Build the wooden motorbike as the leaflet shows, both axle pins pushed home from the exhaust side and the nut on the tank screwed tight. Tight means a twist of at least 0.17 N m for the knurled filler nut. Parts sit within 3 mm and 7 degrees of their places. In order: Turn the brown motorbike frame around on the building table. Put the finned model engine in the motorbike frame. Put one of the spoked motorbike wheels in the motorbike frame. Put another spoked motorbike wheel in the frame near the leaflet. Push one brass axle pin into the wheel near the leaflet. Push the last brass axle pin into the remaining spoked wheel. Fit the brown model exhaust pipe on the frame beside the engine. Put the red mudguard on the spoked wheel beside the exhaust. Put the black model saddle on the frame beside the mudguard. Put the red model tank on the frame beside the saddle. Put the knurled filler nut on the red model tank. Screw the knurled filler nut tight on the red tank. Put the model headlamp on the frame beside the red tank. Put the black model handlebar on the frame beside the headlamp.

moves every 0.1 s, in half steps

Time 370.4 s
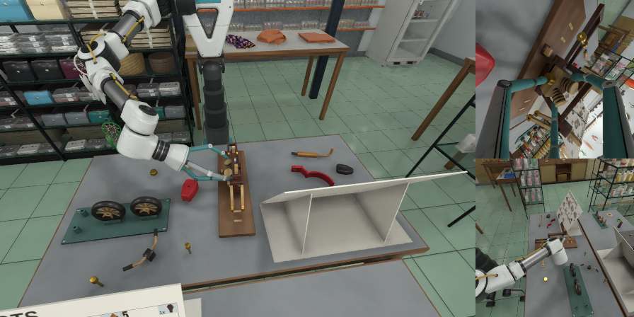C544 R488631365584553509553415507065t500475699i536525700m459523700e382563433

Rm500501500
Rt500499501
Rt500498501
Rt500498501
Rt500499500
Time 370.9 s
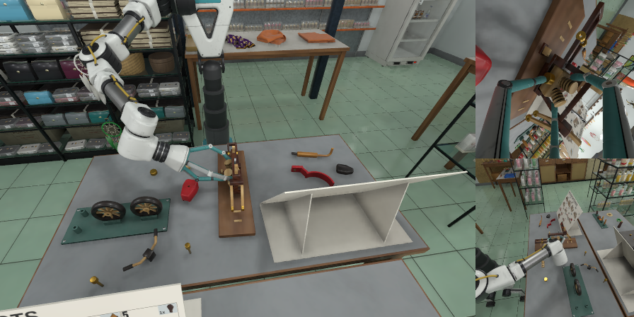C544 R489631365585552509552415507067t500472700i536525700m459524700e383564434

Rt500501499
Rt500502498
Rt500504498
Rt500505499i500495499m504498499
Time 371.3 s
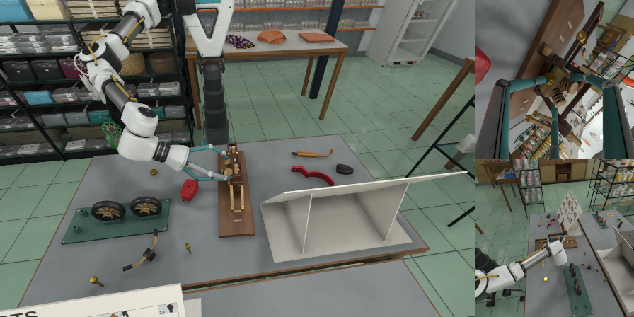C544 R489631365585552509552415507065t500473699i536525700m459524700e383564434

Ri499490498
Rt500504501i498488497m505497499
Rt500501502i497491498m506496499
Rt500498502i498501500m507496499
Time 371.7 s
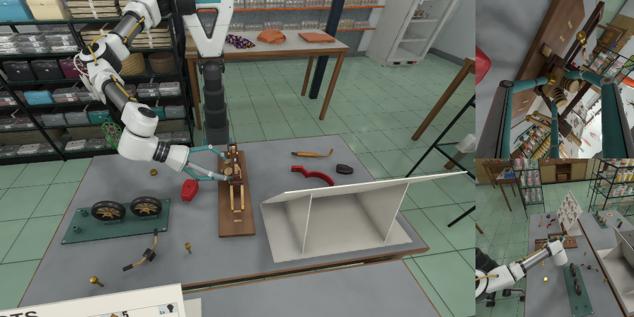C544 R489631365585552509552415507056t500476700i535511697m463521699e383564434

Rt500495501i498510502m508497499
Rt500494500i497516503m508498500
Rt500497499i497516503m508499500
hold
